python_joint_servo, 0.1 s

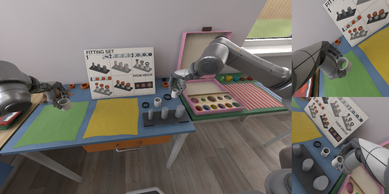R joints 54 72 -32 118 -107 77 -146, 548 -226 891, 0 0 -100, 93 36 0, 22, tips 15 31 134, 27 70 135, 6 68 135, -12 46 60. L joints 35 75 -24 135 58 -85 60, 560 336 877, 0 0 -100, -100 0 0, 41, tips 14 -21 134, 26 -79 136, 7 -77 135, -11 -47 60. Torso joints 539. Base. Head -8 42. Camera 137 -12 1244, 73 -10 -67, -14 -99 0
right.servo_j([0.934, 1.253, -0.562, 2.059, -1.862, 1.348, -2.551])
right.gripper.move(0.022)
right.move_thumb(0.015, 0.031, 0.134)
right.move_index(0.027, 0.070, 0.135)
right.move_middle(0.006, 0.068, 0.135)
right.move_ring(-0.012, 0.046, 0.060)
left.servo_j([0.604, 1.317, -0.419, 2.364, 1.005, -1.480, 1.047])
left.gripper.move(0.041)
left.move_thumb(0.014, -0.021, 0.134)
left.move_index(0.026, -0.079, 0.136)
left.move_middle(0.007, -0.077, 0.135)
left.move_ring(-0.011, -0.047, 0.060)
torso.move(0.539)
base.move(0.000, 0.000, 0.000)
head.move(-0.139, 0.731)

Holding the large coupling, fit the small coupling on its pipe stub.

right.servo_j([1.009, 1.170, -0.588, 2.143, -1.947, 1.486, -2.333])
right.gripper.move(0.007)
right.move_thumb(0.019, 0.067, 0.119)
right.move_index(0.023, 0.049, 0.128)
right.move_middle(0.006, 0.052, 0.128)
left.servo_j([0.606, 1.318, -0.417, 2.364, 1.009, -1.481, 1.046])
left.gripper.move(0.026)
left.move_thumb(0.011, -0.044, 0.128)
left.move_index(0.025, -0.066, 0.133)
left.move_middle(0.007, -0.067, 0.132)
torso.move(0.538)
head.move(-0.136, 0.730)
